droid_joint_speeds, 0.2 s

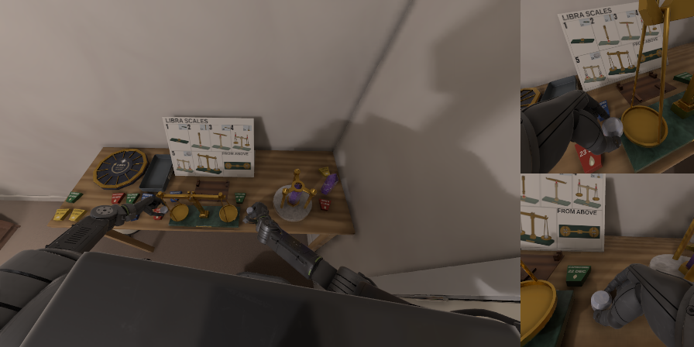R joints 12 3 -60 66 -35 -33 115, 425 98 14, 15 58 -80, 97 -25 0, 17, tips 12 18 104, 13 59 105, 5 37 54, -8 34 49, -18 33 44. L joints -21 51 0 69 119 -38 -45, 353 469 71, 6 -50 -86, -99 -12 1, 18, tips 12 -18 104, 12 -59 105, 5 -37 53, -9 -36 47, -18 -35 42. Torso joints 918. Base. Head 8 56. Camera 123 13 777, 56 8 -83, 15 -99 0

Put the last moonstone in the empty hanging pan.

[0.18, 0.30, -0.25, 0.48, 0.65, -0.10, -0.47, 0.97, 0.000, 0.000, 0.000, 0.000, 0.000, 0.000, 0.000, 0.005, -0.008, 0.001, 0.004, -0.008, -0.001, 0.005, -0.003, 0.00, 0.00, 0.00, 0.00, 0.00, 0.00, 0.00, 0.97, 0.000, 0.000, 0.000, 0.000, 0.000, 0.000, 0.000, 0.000, 0.000, 0.000, 0.000, 0.000, 0.000, 0.000, 0.000, 0.001, 0.000, 0.000, 0.00, 0.00, 0.00]
